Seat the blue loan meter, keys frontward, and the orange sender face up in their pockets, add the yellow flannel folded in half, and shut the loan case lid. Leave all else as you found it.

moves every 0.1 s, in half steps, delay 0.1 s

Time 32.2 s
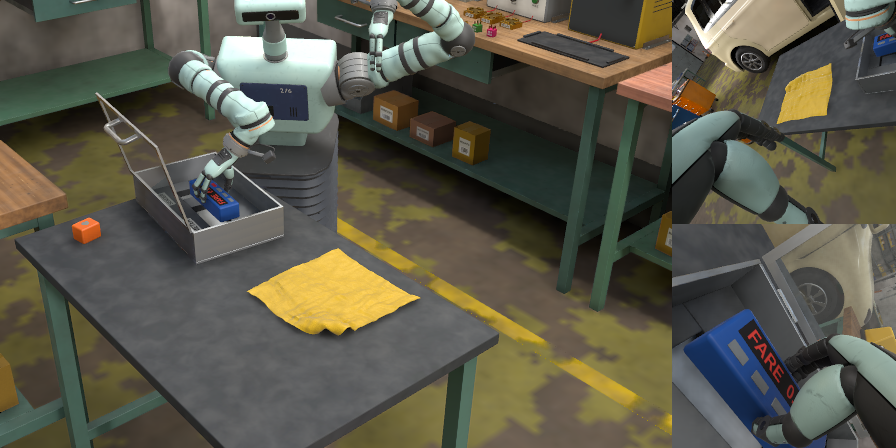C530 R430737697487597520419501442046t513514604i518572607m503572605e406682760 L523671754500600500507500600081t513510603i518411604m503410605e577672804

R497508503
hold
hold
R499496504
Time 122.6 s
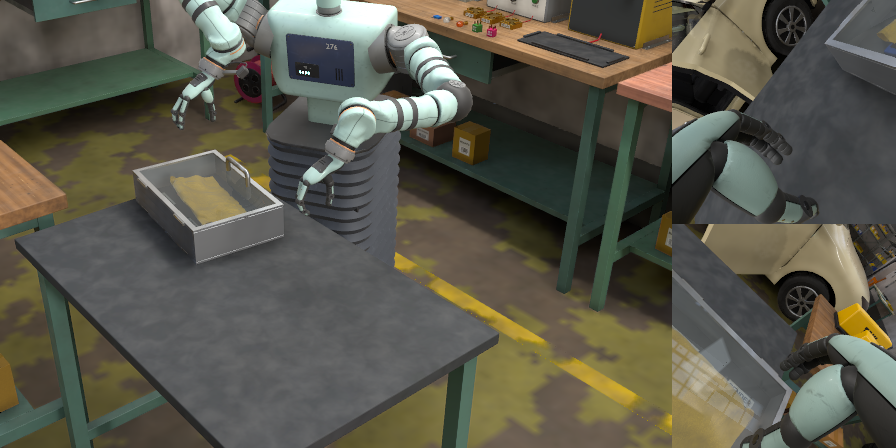C530 R416703729500600500417500444070t513498605i518581606m503581605e394618789 L490717654503600502583496556045t512490605i518432605m503432605e565679711

hold
hold
hold
hold
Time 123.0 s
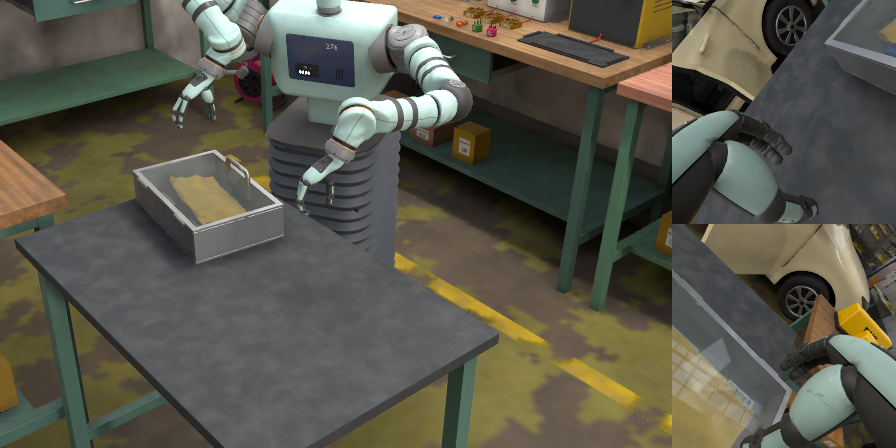C530 R416703729500600500417500444070t513498605i518581606m503581605e394618789 L490717654503600502583496556045t512490605i518432605m503432605e565679711

hold
hold
hold
hold
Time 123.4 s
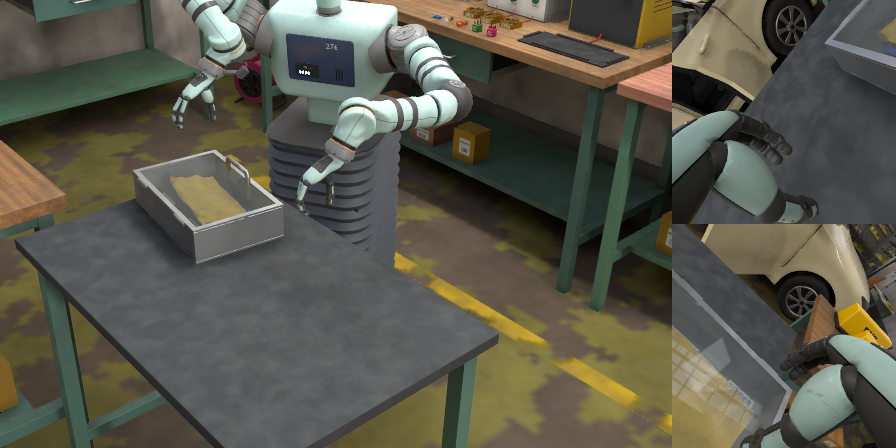C530 R416703729500600500417500444070t513498605i518581606m503581605e394618789 L490717654503600502583496556045t512490605i518432605m503432605e565679711

done
